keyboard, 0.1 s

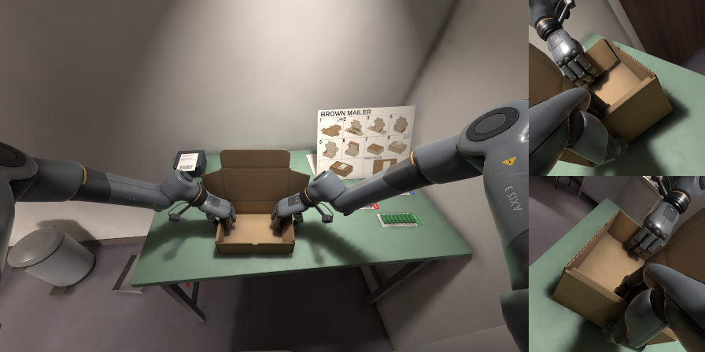R 80 621 385, 3 100 0, -100 3 8, 26, tips 17 27 123, 25 68 124, 6 70 124, -15 71 121. L -147 628 385, 0 100 0, -100 0 2, 4, tips 17 -38 123, 24 -58 125, 6 -59 124, -14 -59 121. Base. Head -1 45. Camera 654, 0 70 71, 100 0 0

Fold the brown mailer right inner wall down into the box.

R> x16 thumb 0 2 -1 index 0 -1 0 L> x3
